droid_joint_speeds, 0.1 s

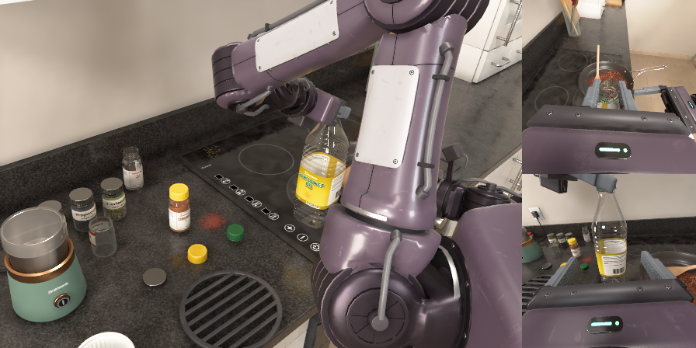R joints 64 37 -84 123 1 -33 -111, 479 130 1104, 59 79 -16, 80 -60 0, 110. L joints 155 -7 141 117 78 -4 -38, 545 201 1206, 66 -62 -43, -68 -73 0, 30. Torso joints 736. Camera -252 350 1600, 82 -2 -57, 3 -100 8

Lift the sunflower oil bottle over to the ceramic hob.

[-0.03, -0.09, -0.04, -0.06, 0.18, -0.08, -0.14, 0.00, 0.03, -0.05, 0.01, 0.06, 0.00, -0.02, -0.01, 1.00, 0.000]
